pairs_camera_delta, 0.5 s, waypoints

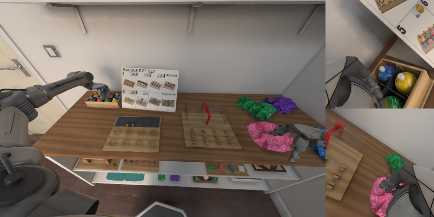R 491 152 449, 0 74 67, 24 -65 72, 104, tips 9 -10 133, 25 112 135, 6 113 135, -11 113 131. L -443 -87 850, 1 74 68, -51 58 -63, 0, tips 18 -42 121, 19 -59 123, 7 -47 76, -11 -45 66. Base. Head 14 42. Camera 1373, 0 -74 -67

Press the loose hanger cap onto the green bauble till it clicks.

R: position x=-1 y=-1 z=+1 rotation rx=-0.1 ry=+0.0 rz=-0.1 thumb thumb_x=+0 thumb_y=+0 thumb_z=+0 index index_x=+0 index_y=+0 index_z=+0 ring ring_x=+0 ring_y=+0 ring_z=+0 | L: position x=-1 y=+1 z=+0 rotation rx=-0.5 ry=+0.0 rz=+0.1 thumb thumb_x=+0 thumb_y=+1 thumb_z=+0 index index_x=+0 index_y=-1 index_z=+0 middle middle_x=+0 middle_y=+0 middle_z=+0 ring ring_x=+0 ring_y=+0 ring_z=+0 | base forward=+0 left=+0 turn_left=+0.0
